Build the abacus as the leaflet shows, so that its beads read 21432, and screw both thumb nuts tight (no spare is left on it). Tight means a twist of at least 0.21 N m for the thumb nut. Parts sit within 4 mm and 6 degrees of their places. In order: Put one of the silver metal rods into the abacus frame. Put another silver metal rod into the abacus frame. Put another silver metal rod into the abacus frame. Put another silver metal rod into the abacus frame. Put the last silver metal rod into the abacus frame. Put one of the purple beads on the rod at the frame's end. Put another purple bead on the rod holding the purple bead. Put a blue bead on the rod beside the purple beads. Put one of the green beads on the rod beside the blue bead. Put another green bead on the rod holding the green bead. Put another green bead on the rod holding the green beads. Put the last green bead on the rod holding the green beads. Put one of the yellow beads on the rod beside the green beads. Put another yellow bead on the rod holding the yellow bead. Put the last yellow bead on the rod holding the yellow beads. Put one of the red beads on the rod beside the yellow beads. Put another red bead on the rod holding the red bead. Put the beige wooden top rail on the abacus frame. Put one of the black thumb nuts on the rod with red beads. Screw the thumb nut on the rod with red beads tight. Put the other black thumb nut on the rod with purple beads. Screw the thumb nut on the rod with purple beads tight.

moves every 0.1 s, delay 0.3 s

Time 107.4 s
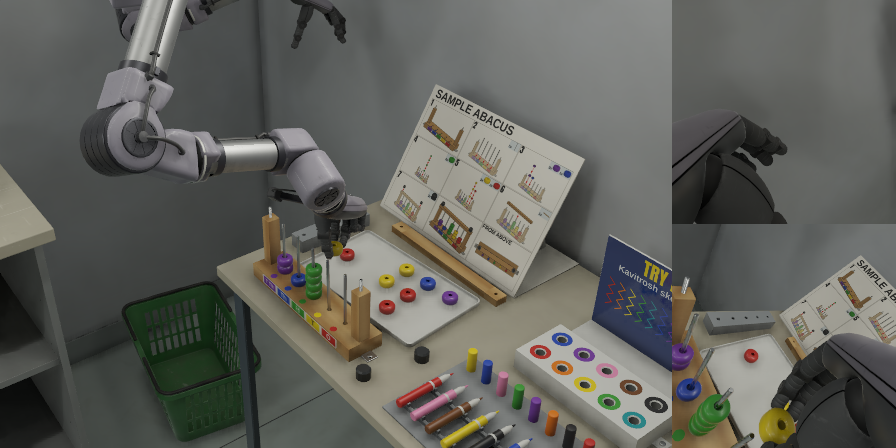C533 R498720571501600500537500593026t515525624i522566625m505566625r488542556l472540551e427637515 L489692743500600500406500465096t515512623i526395624m505394625r484394622l460398603e393663705

R491505498
R491508499
R495509500
R499509500
R500511499
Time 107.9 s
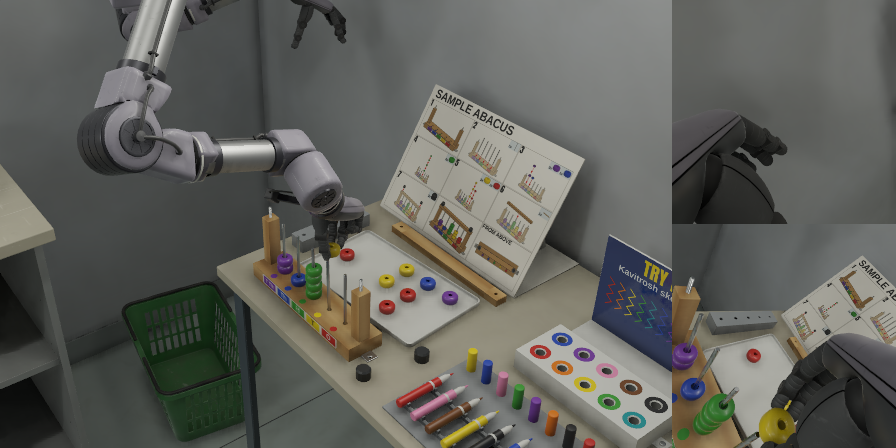C533 R496722571501600500537500593026t515525624i522566625m505566625r488542556l472540551e425637516 L489692743500600500406500465096t515512623i526395624m505394625r484394622l460398603e393663705

R500516499
R501518500
R501512500
hold
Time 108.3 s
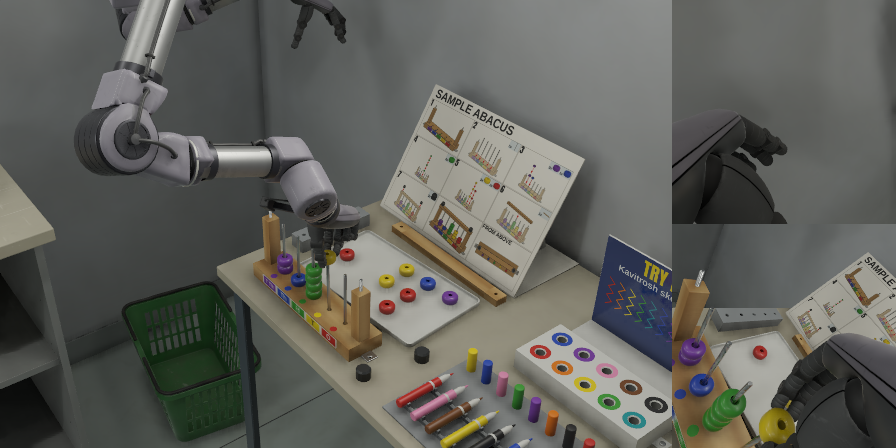C533 R495726571501600500537500593026t515525624i522566625m505566625r488542556l472540551e424639518 L489692743500600500406500465096t515512623i526395624m505394625r484394622l460398603e393663705

hold
hold
hold
R500511500t500508498i500496499m500497499r500501500
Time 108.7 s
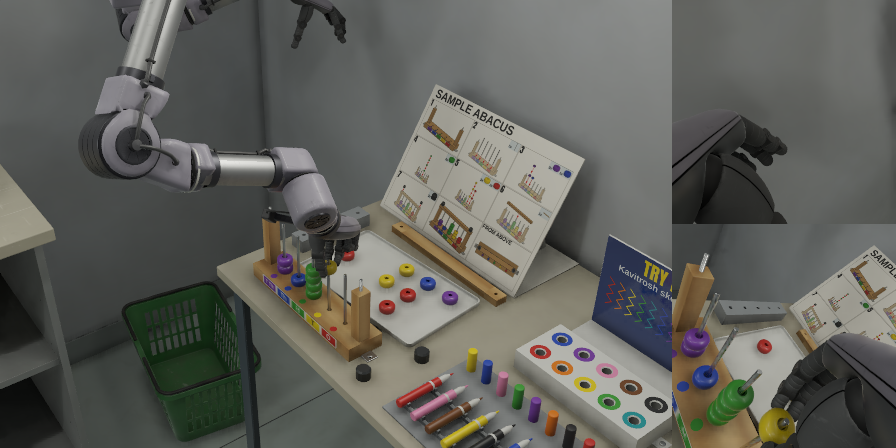C533 R496730571501600500537500593026t515525624i522566625m505566625r488542556l472540551e424642521 L489692743500600500406500465096t515512623i526395624m505394625r484394622l460398603e393663705

R500522500t500502500i500499500m500499500r500501500
R500527501t500499500i500501500m500501500r500499500
R500524500r500499500
R500518500i500501500m500501500
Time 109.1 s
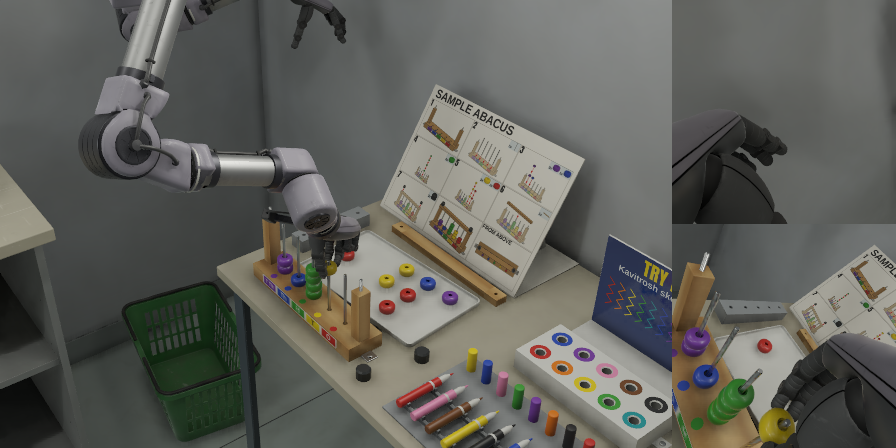C533 R496732570501600499536500593026t515525624i522566625m505566625r488542556l472540551e424643522 L489692743500600500406500465096t515512623i526395624m505394625r484394622l460398603e393663705

R500509500t500499500i500501500m500501500
R501491500t500497500i500503500m500504500
R500474500t500493500i501507500m500508500r500499503l500499503
R501458499t500495500r500499505l501498505
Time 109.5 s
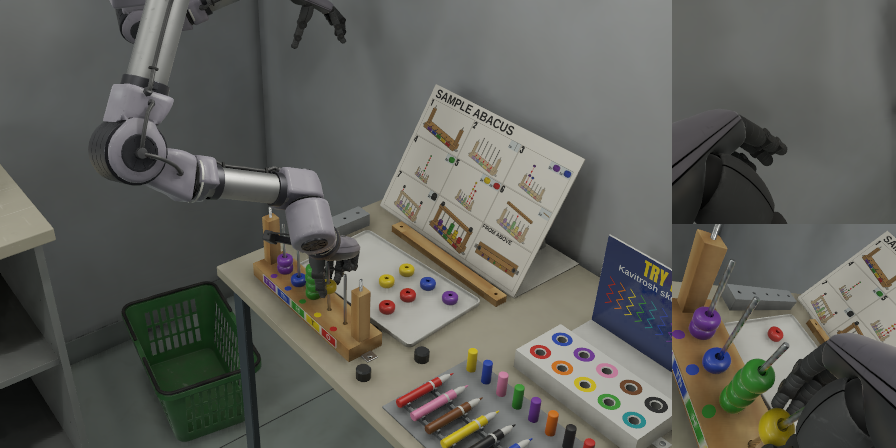C533 R495742571501600500537500593029t515523624i522568625m505567625r488542556l472540551e424649529 L489692743500600500406500465096t515512623i526395624m505394625r484394622l460398603e393663705

R504452503r500499505l500498506
R516463515501497501500r500499506l500499505
R528485528501493501500i500501500r500499505
R535510533500491500500l500500502
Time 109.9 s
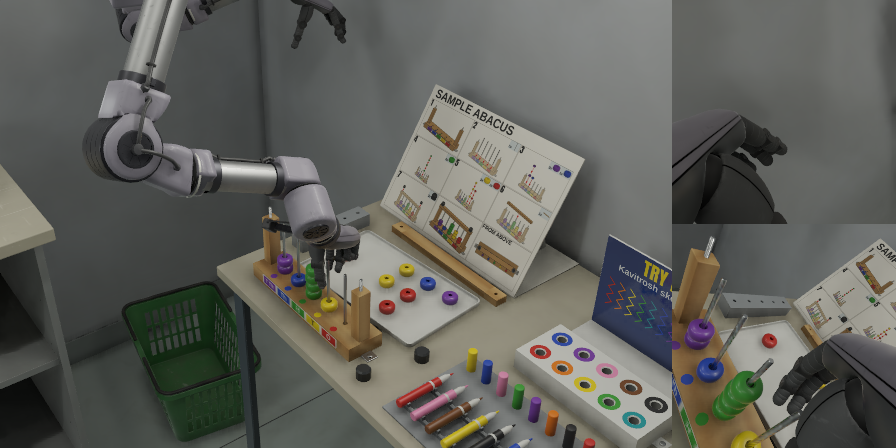C533 R496733571501600499537500593041t515518624i523574625m505574625r488541559l473538554e424644523 L489692743500600500406500465096t515512623i526395624m505394625r484394622l460398603e393663705

R532529530500490500500r500500502
R529539528500490500500l500500501
R528541527500490500500
R527542526500491500500
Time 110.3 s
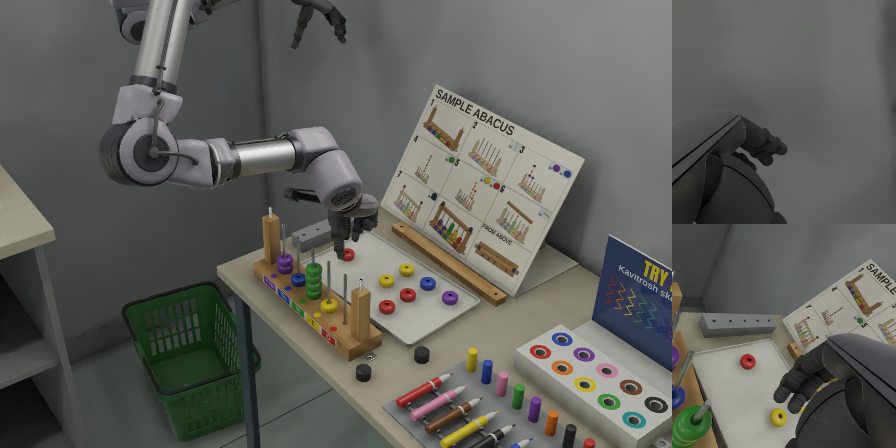C533 R506725580500600500529500596043t515517624i523576625m505575625r489540565l473537559e430650528 L489692743500600500406500465096t515512623i526395624m505394625r484394622l460398603e394663705

R526540525500491500500
R521533521500493500500
R516524515499495500500
R507512507499497500500
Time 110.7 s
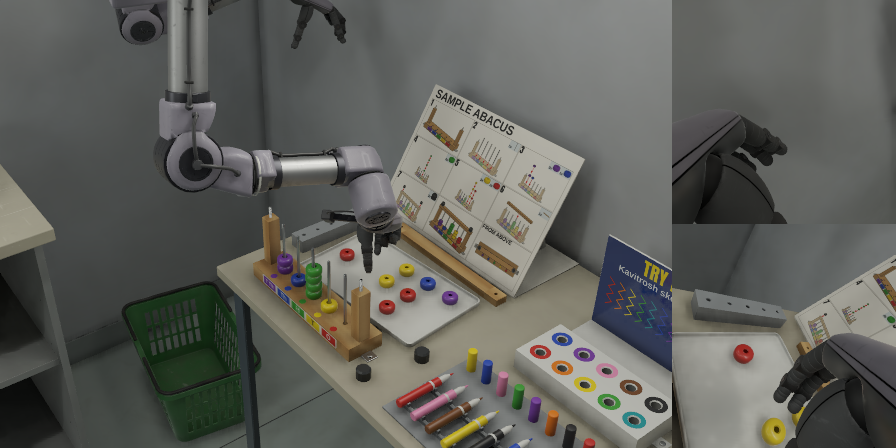C533 R517742591500600500515500599043t515517624i523576625m505575625r489540566l473537559e444664551 L489692743500600500406500465096t515512623i526395624m505394625r484394622l460398603e394663705

R502504502
hold
hold
hold
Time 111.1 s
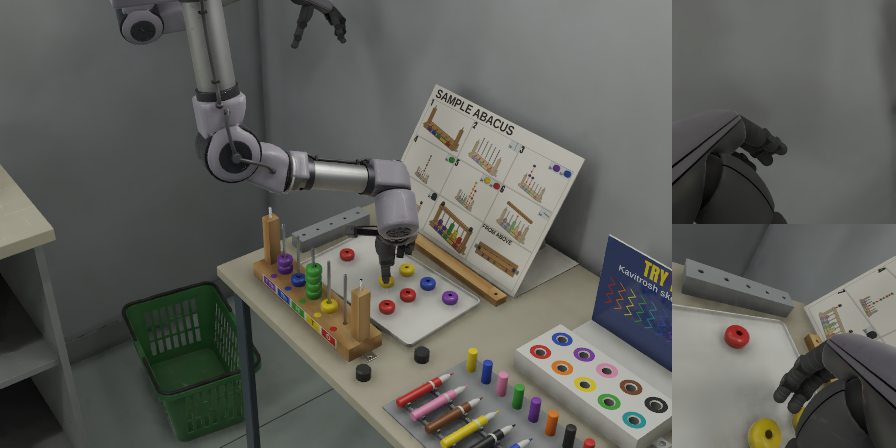C533 R524753598499600500507500600043t515517624i523576625m505575625r489540566l473537559e456666562 L489692743500600500406500465096t515512623i526395624m505394625r484394622l460398603e394663705

hold
R501508500t500503500i500497500m500497500
R501516500t500507500i499493500m500493500
R501516500t500510500i500495500m500495500
R500511500t500504500i500495500m500495500
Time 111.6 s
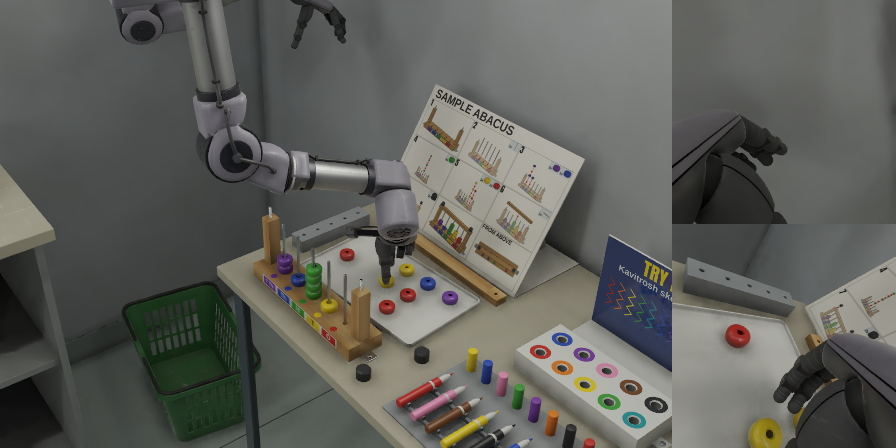C533 R524753598500600500507500600043t515517624i523576625m505575625r489540566l473537559e456666563 L489692743500600500406500465096t515512623i526395624m505394625r484394622l460398603e393663705

Rt500503500i500495500m500496500
Rt501500500i500499500m500499500
Rt501506498i500499499m500499499r500500499l500500499
Rt501511498i500498499m500498499r500500497l500500497
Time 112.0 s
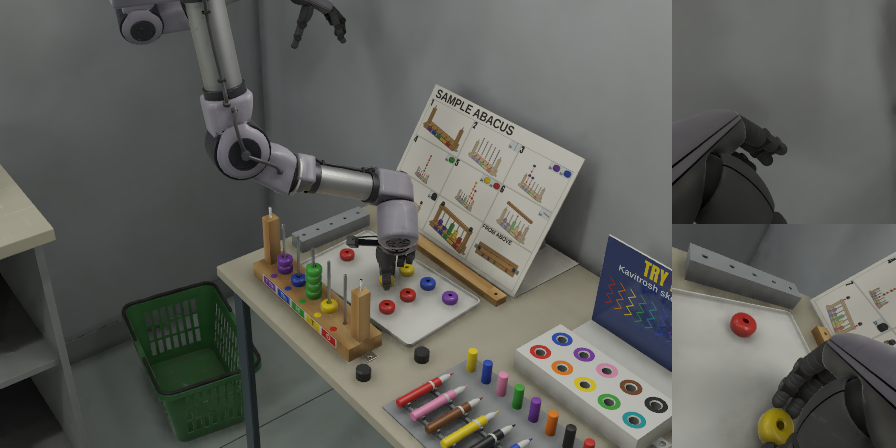C533 R524759598499600500507500600029t515525624i523570625m505569625r489540566l473537559e460666565 L489692743500600500406500465096t515512623i526395624m505394625r484394622l460398603e393663705

R500498500t501511498i500496499m500496499
R499488499i500494499m500495498r500500497l500500497
R497476496t500509498i499493499m500494498r500500497l500500498
R490467489500503500500l500500498
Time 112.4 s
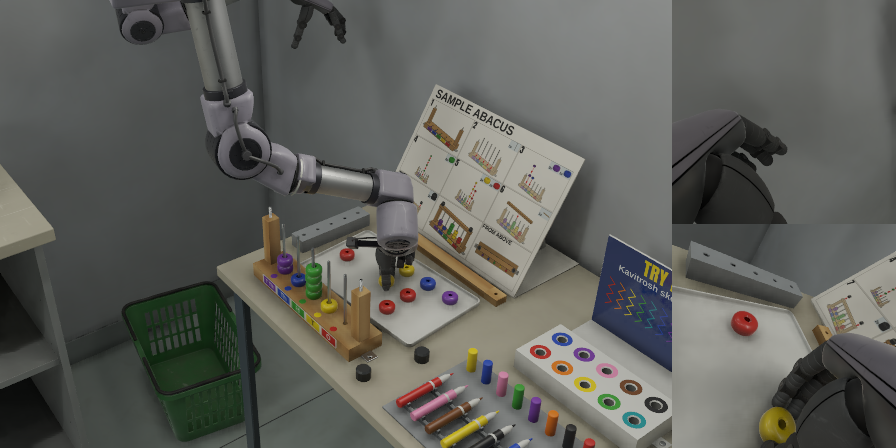C533 R524759598500600500507500600027t515527624i522569625m505568625r489540565l473537558e460666565 L489692743500600500406500465096t515512623i526395624m505394625r484394622l460398603e393663705

R483463483500507500500r500500497l500500498
R476464476500509500500
R472466472500509500500t501510498r500501497l500501498
R470467470501510500500
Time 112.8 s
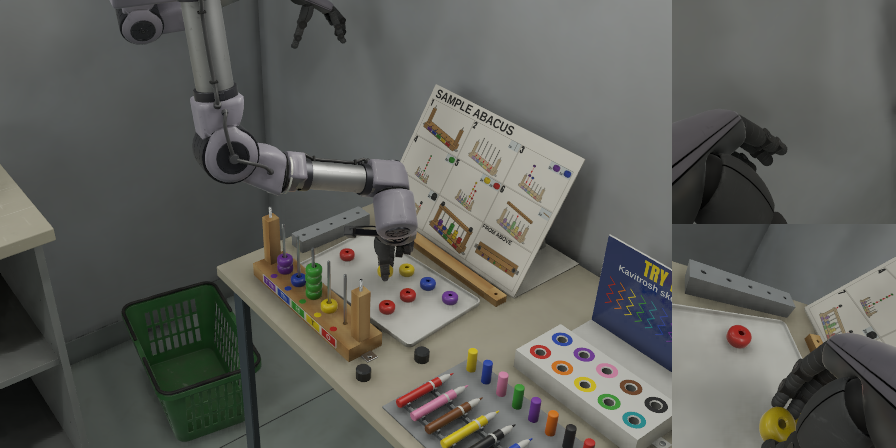C533 R523750596500600500508500600026t515527624i522568625m505568625r489540561l473537555e453666560 L489692743500600500406500465096t515512623i526395624m505394625r484394622l460398603e393663705

R470466469501510500500
R470467469501510500500r500501499l500501499
R473470472500509500500
R477475477500508500500
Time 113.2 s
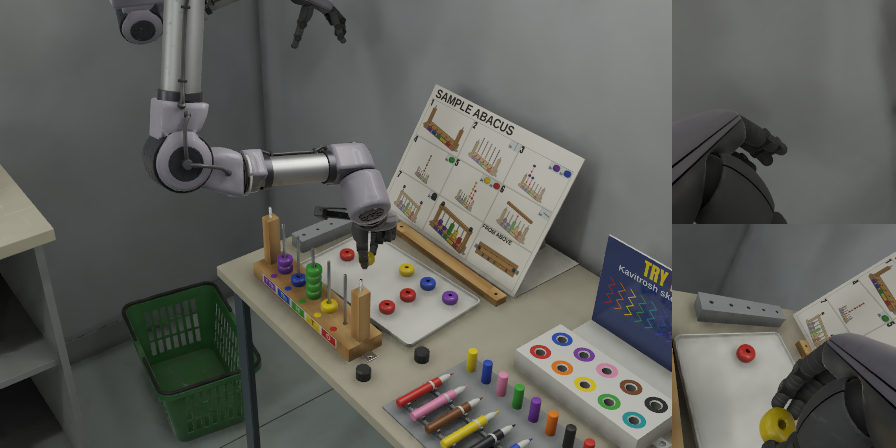C533 R510734583501600500524500597026t514527624i522568625m505568625r488541558l473538552e433655535 L489692743500600500406500465096t515512623i526395624m505394625r484394622l460398603e393663705

R483481484501506500500r500501499l500501499
R491490492
R497497497
hold
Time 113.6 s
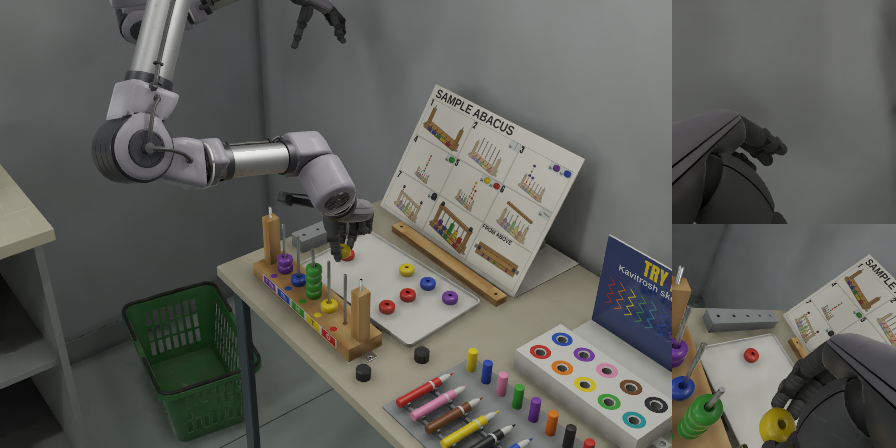C533 R501723574501600499534500594026t514527624i522568625m505567625r488542557l472539552e428642519 L489692743500600500406500465096t515512623i526395624m505394625r484394622l460398603e393663705

hold
R496503497
R492505495
R492507496
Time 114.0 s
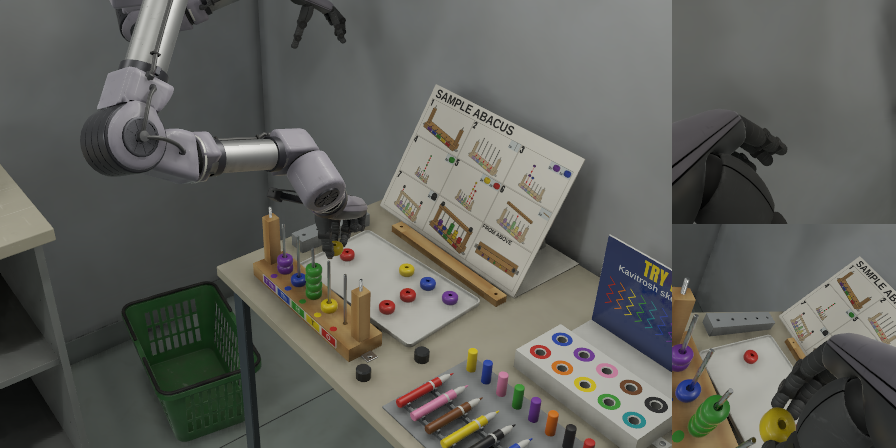C533 R498720572501600500537499593026t514527624i522568625m505567625r488543556l472540551e427636514 L489692743500600500406500465096t515512623i526395624m505394625r484394622l460398603e393663705

R496508498
R499510500
R500512500
R500516500
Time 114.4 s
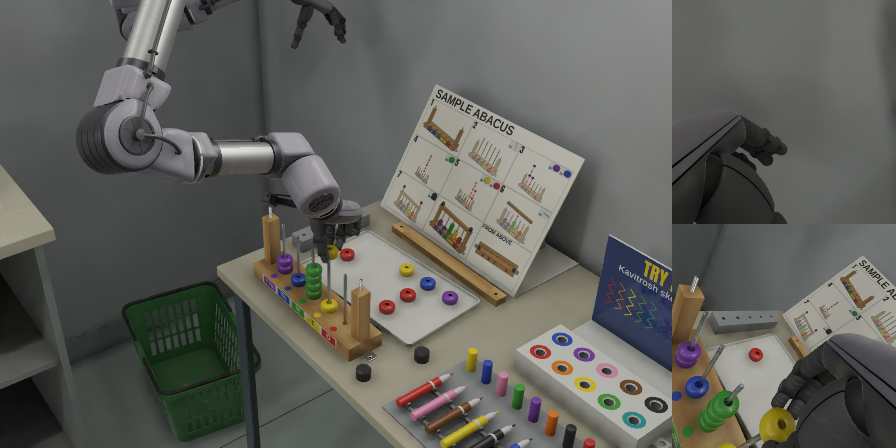C533 R496722570501600500536500593026t514527624i522568625m505567625r488543556l472540551e426636514 L489692743500600500406500465096t515512623i526395624m505394625r484394622l460398603e393663705

R500518500
R500512501
Rt502511497m500496499
hold
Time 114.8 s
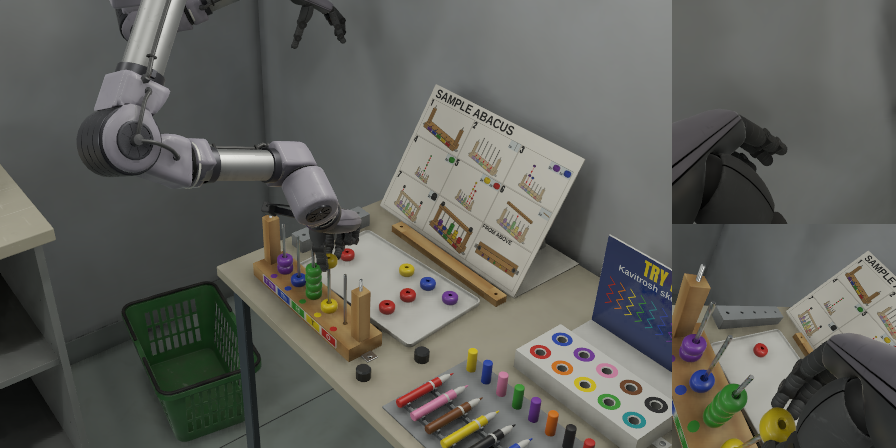C533 R496729570501600500536499593026t514527624i522568625m505567625r488543556l472540551e424641519 L489692743500600500406500465096t515512623i526395624m505394625r484394622l460398603e393663705

hold
hold
hold
R500511499t501505499i500497499m500497499
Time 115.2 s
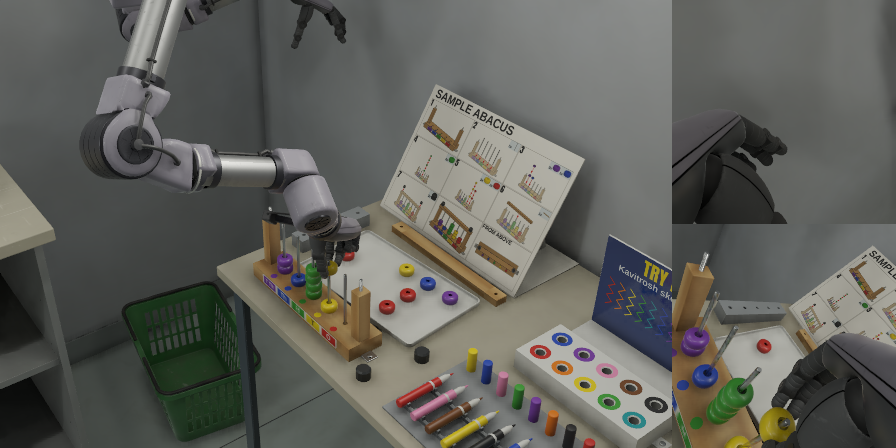C533 R496731570501600500536499593026t515527624i522568625m505568625r488543556l472540551e424642521 L489692743500600500406500465096t515512623i526395624m505394625r484394622l460398603e393663705

R500522499t499500500i500499500m500499500
R500527501t500499500i500501500m500501500
R500524501
R500518500t501500500i500501500m500502500
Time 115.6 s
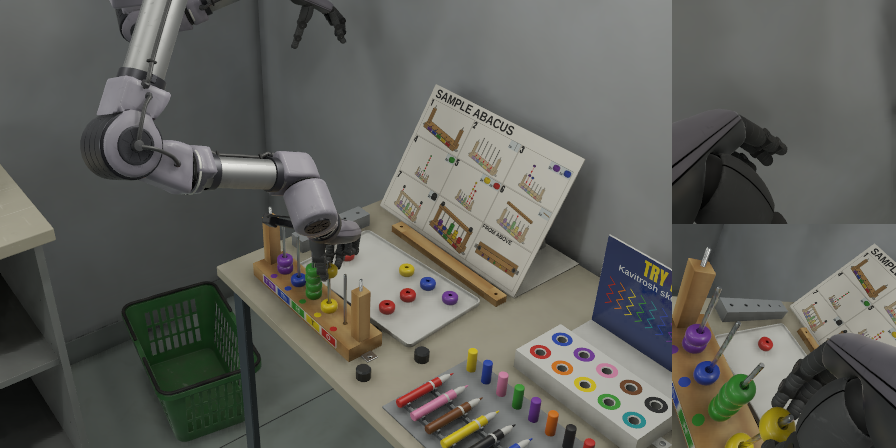C533 R496734570501600500536500593027t515527624i522568625m505568625r488543556l472540551e424642521 L489692743500600500406500465096t515512623i526395624m505394625r484394622l460398603e393663705

Rt500499500i500501500
R500491500t500495500i500505500m500505500
R500475500t500493500i501506500m500506500r500498505l500499504
R502459500r500499505
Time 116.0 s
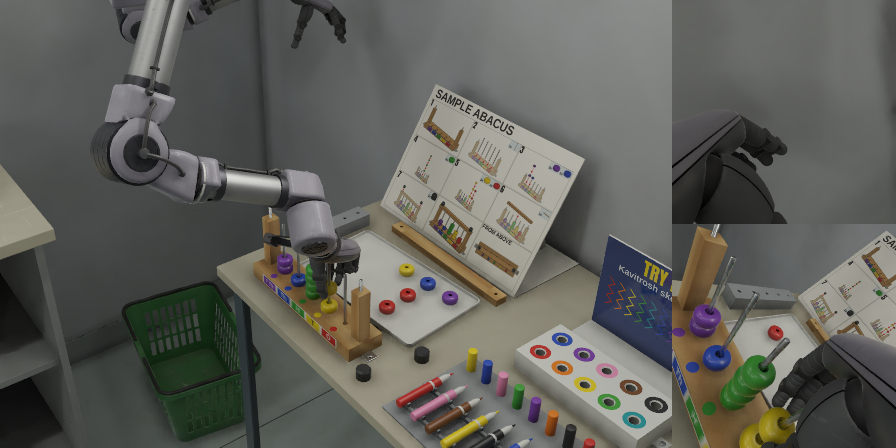C533 R496742570500600501536499593030t515525624i523570626m505570625r488543556l472540551e425648528 L489692743500600500406500465096t515512623i526395624m505394625r484394622l460398603e393663705

R506453504m500502500r500499505l500499505
R517462516500501501500r500499505l500499504
R529480529r500499505l500499504
R537500536500501500500
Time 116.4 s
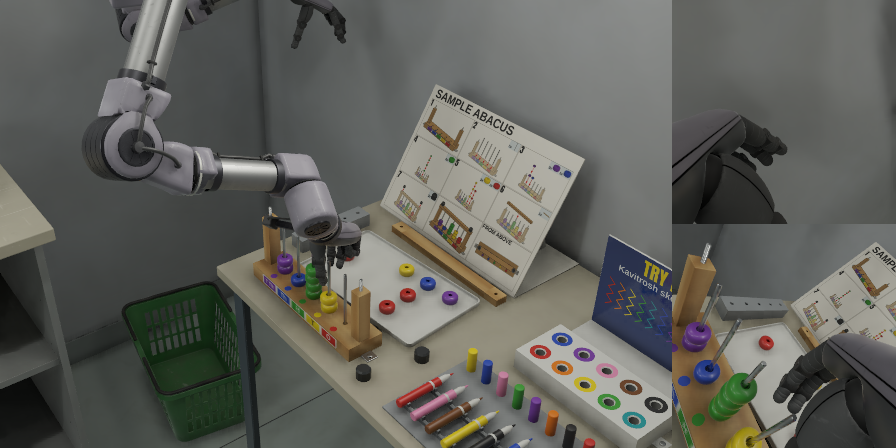C533 R496730570501600500536500593042t515519624i523576626m505576625r488541560l473539554e424643522 L489692743500600500406500465096t515512623i526395624m505394625r484394622l460398603e393663705

R537516534500501500500
R535528533500502500500
R533533532
R532536531500501500500
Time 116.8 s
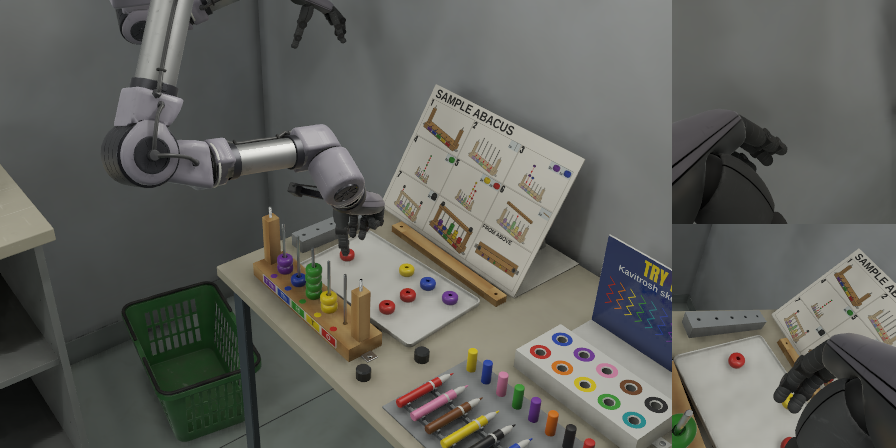C533 R508725581500600500538500593043t515518624i523576626m505576625r489540566l473538559e429649528 L489692743500600500406500465096t515512623i526395624m505394625r484394622l460398603e393663705

R532536530
R531535529500501500500
R529533528
R523526523499501499500
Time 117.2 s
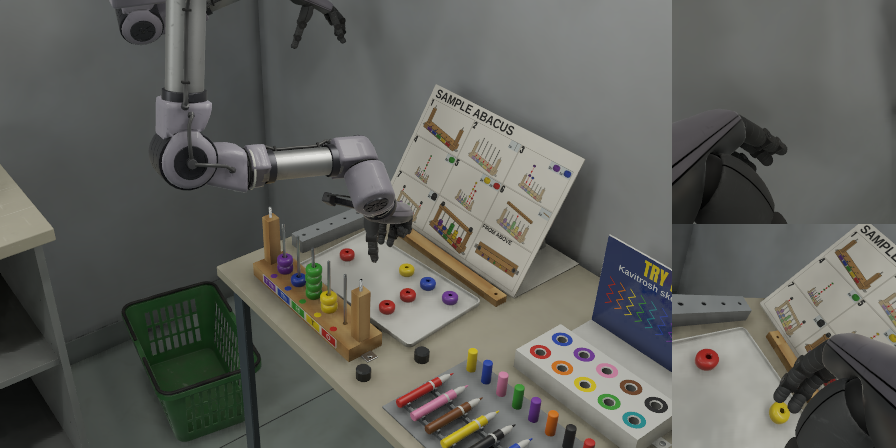C533 R524741596499600501539500592043t515518624i523576626m505576625r489540566l473538559e443665557 L489692743500600500406500465096t515512623i526395624m505394625r484394622l460398603e394663705

R517519517499501499500
R509511508
hold
hold
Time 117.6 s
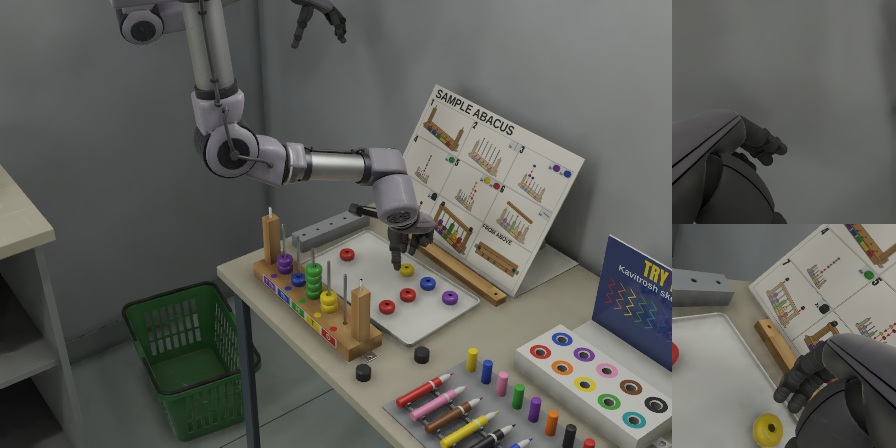C533 R533751605499600500540500592043t515518624i523576626m505576625r489540566l473538559e454667568 L489692743500600500406500465096t515512623i526395624m505394625r484394622l460398603e394663705

hold
R500508501t500502500i500497500m500498500
R500516501t500505500i499494500m500495500
R500516501m500495500
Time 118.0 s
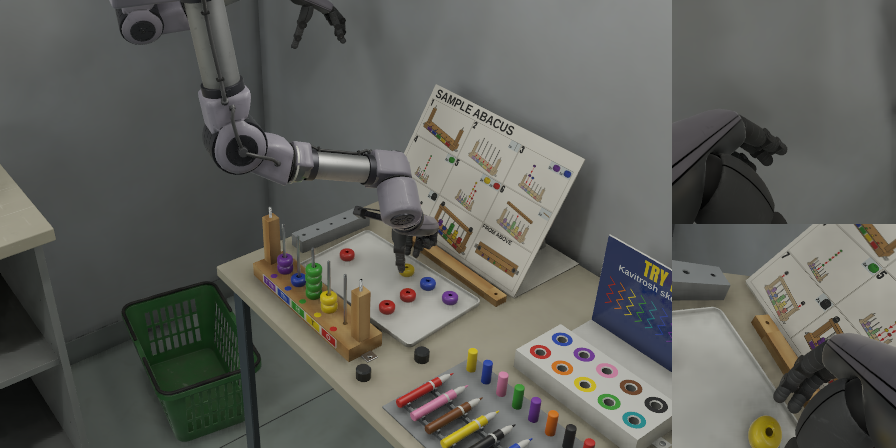C533 R535753606500600500541500591043t515518624i523576626m505576625r489540566l473538559e458667571 L489692743500600500406500465096t515512623i526395624m505394625r484394622l460398603e393663705

R500511500t500504500i499494500m500495500
Rt500504500i500495500m500495500
R500502500t500504500m500495500
Rt500504500
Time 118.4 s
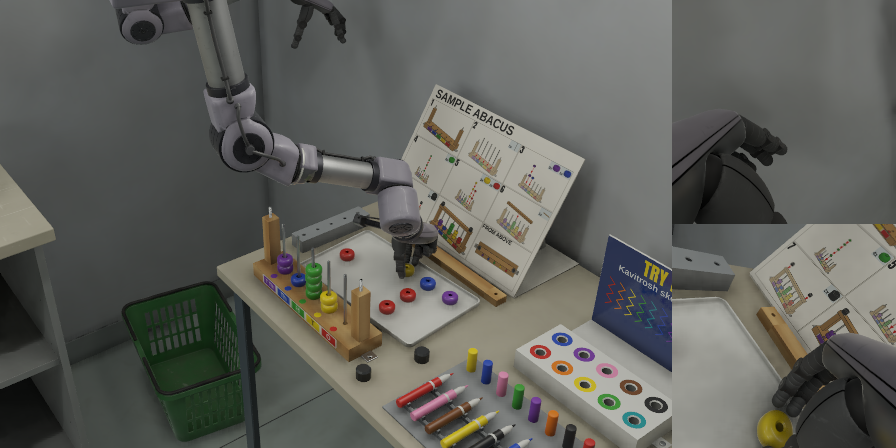C533 R535758607500600500541500591033t515522624i523570626m505571625r489540566l473538559e460667573 L489692743500600500406500465096t515512623i526395624m505394625r484394622l460398603e393663705

Ri500497499m500499499
R500498500t501507498i500495498m500497498r500500498l500500498
R499488499t501511497i499493498m500495498r500500497
R496477496i500494499r500500497l500500498
R488468488t501507498i500495499m500497499r500500497l500500498
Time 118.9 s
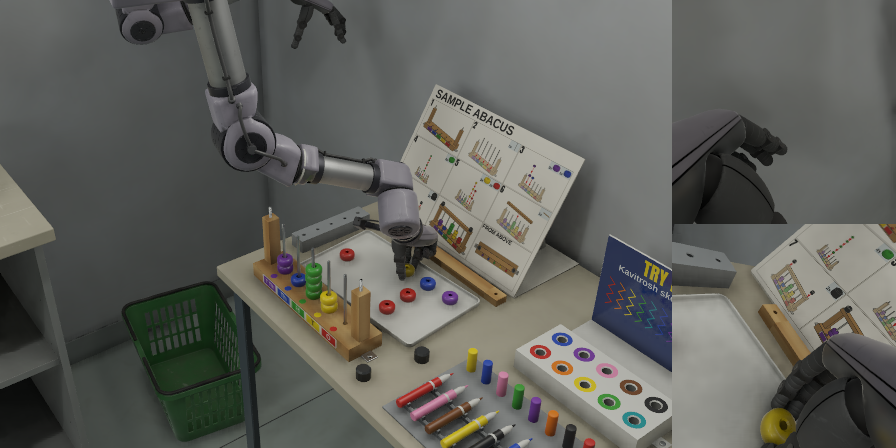C533 R535759607500600500541500591027t515524625i522566625m505567625r489540566l473538559e461667573 L489692743500600500406500465096t515512623i526395624m505394625r484394622l460398603e393663705

R480466480t501508498m500496499r500500497l500500498
R472467472500499500500t501510498i500494499r500500497l500500498
R468471469t501511498m500495499r500500497l500500498
R466473467r500501497l500501498
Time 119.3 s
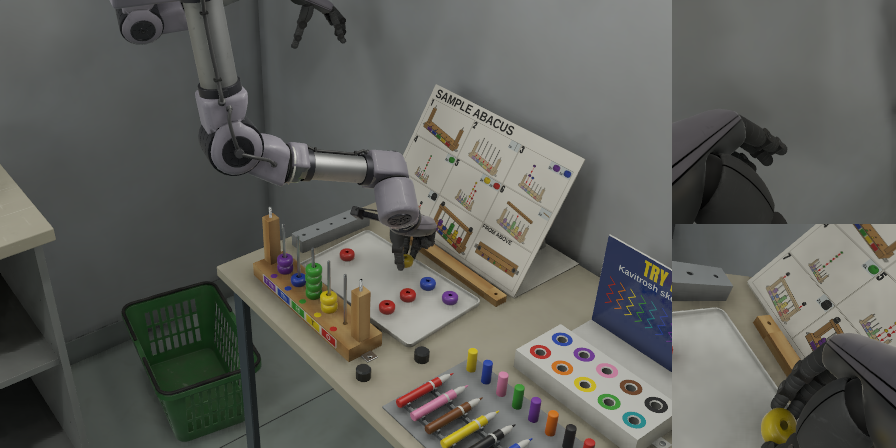C533 R533751605500600500541500591026t515525624i522566625m505567625r489540562l473538556e454667569 L489692743500600500406500465096t515512623i526395624m505394625r484394622l460398603e393663705

R466474467501498501500l500501498
R467474467m500495498r500501498l500501498
R467474467
R467474468500499500500
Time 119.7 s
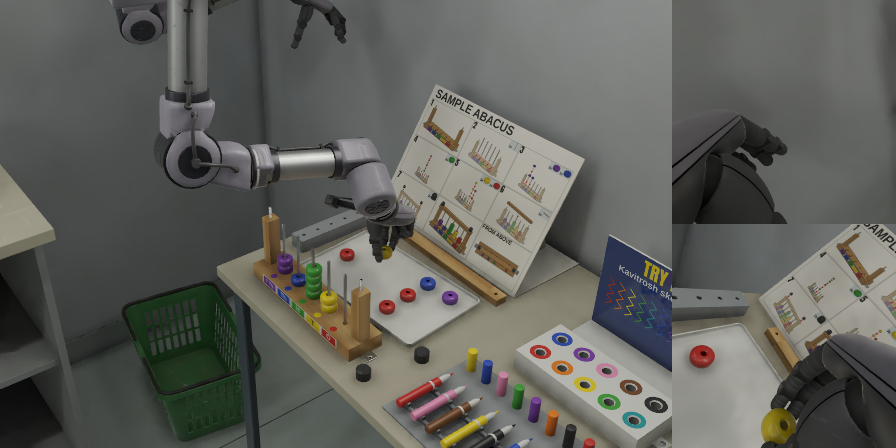C533 R520738593501600499540500592026t515525624i522566626m505567625r488541558l473538554e439664552 L489692743500600500406500465096t515512623i526395624m505394625r484394622l460398603e393663705

R468475469r500502499l500501499
R474480475
R481486482501499501500
R490492491
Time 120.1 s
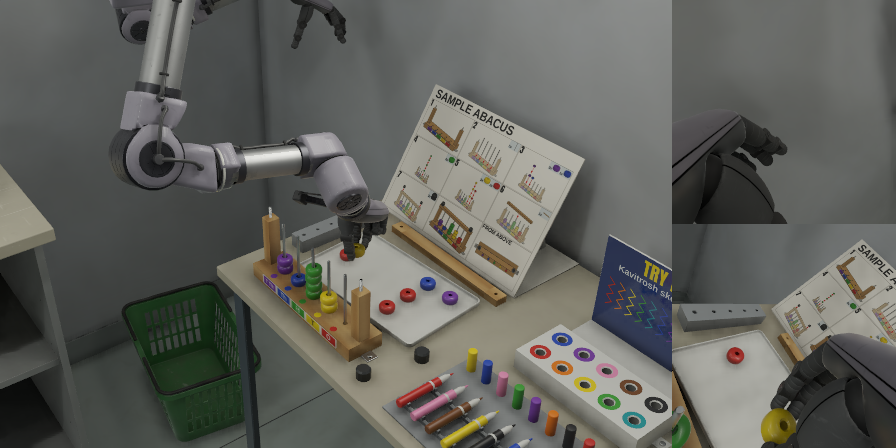C533 R507727579500600500538500592026t515525624i522566626m505566625r488542556l472539552e429651530 L489692743500600500406500465096t515512623i526395624m505394625r484394622l460398603e393663705

Rt501507499i500495499m500497499
hold
hold
R496503498t501508498i500496499r500499501
